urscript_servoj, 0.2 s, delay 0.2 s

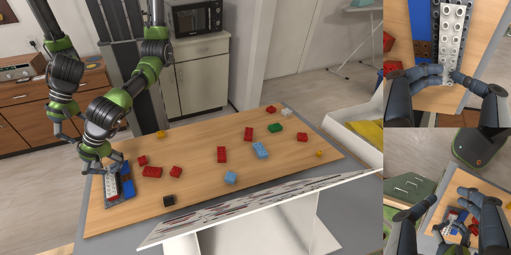R joints -26 -12 117 -39 -94 -110, 393 -144 124, 0 0 -100, -63 78 0, 37, tips 0 -28 146, 12 26 146, -12 27 147. L joints -26 12 77 32 -63 124, 513 -46 41, 1 0 -100, 28 -96 1, 12, tips 0 15 128, 12 -14 127, -12 -15 127. Torso joints 772. Camera 942 230 547, -76 4 -64, 13 99 -9
servoj([-0.4519, -0.2023, 2.0497, -0.6785, -1.6446, -1.9183]) # right
rq_move(179) # right
set_thumb([0.000, -0.028, 0.146]) # right
set_index([0.012, 0.026, 0.146]) # right
set_middle([-0.012, 0.027, 0.147]) # right
servoj([-0.4480, 0.2165, 1.3372, 0.5629, -1.1055, 2.1596]) # left
rq_move(230) # left
set_thumb([0.000, 0.015, 0.128]) # left
set_index([0.012, -0.014, 0.127]) # left
set_middle([-0.012, -0.015, 0.127]) # left
set_torso([0.772])

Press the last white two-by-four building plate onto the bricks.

servoj([-0.4501, -0.1995, 2.0522, -0.6779, -1.6483, -1.9235]) # right
set_index([0.012, 0.026, 0.147]) # right
servoj([-0.4454, 0.2121, 1.3470, 0.5633, -1.1186, 2.1636]) # left
rq_move(218) # left
set_thumb([0.000, 0.020, 0.128]) # left
set_index([0.012, -0.021, 0.130]) # left
set_middle([-0.012, -0.021, 0.130]) # left
set_torso([0.770])
